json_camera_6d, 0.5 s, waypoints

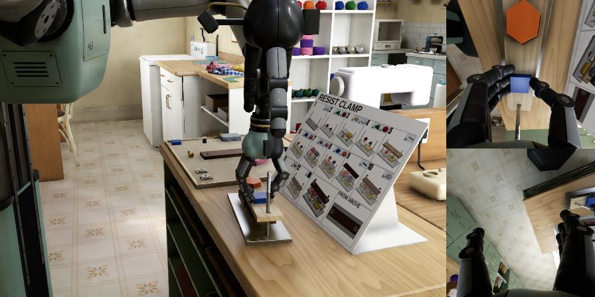R 63 -50 585, 0 96 28, -2 -28 96, 126, tips 0 -75 145, 23 74 147, 0 74 147, -23 74 147. L 86 98 995, -2 96 28, 99 -2 12, 31, tips 0 24 145, 23 -18 146, 0 -25 147, -23 -24 146. Base. Camera 461, 0 -96 -28
{"right": {"position": [0.063, -0.050, 0.585], "rotation": [-1.000, 0.004, -0.022, -0.022, -0.284, 0.958], "gripper": 0.126, "thumb": [0.000, -0.075, 0.145], "index": [0.023, 0.074, 0.147], "middle": [0.000, 0.074, 0.147], "ring": [-0.023, 0.074, 0.147]}, "left": {"position": [0.086, 0.098, 0.995], "rotation": [-0.118, -0.283, 0.952, 0.993, -0.015, 0.118], "gripper": 0.031, "thumb": [0.000, 0.024, 0.145], "index": [0.023, -0.018, 0.146], "middle": [0.000, -0.025, 0.147], "ring": [-0.023, -0.024, 0.146]}, "base": [0.000, 0.000, 0.000]}

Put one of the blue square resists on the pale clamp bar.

{"right": {"position": [0.064, -0.050, 0.585], "rotation": [-1.000, 0.003, -0.022, -0.022, -0.283, 0.959], "gripper": 0.126, "thumb": [0.000, -0.075, 0.145], "index": [0.023, 0.074, 0.147], "middle": [0.000, 0.074, 0.147], "ring": [-0.023, 0.074, 0.147]}, "left": {"position": [0.085, 0.098, 0.995], "rotation": [-0.118, -0.283, 0.952, 0.993, -0.016, 0.118], "gripper": 0.045, "thumb": [0.000, 0.034, 0.145], "index": [0.023, -0.028, 0.147], "middle": [0.000, -0.032, 0.147], "ring": [-0.023, -0.032, 0.147]}, "base": [0.000, 0.000, 0.000]}
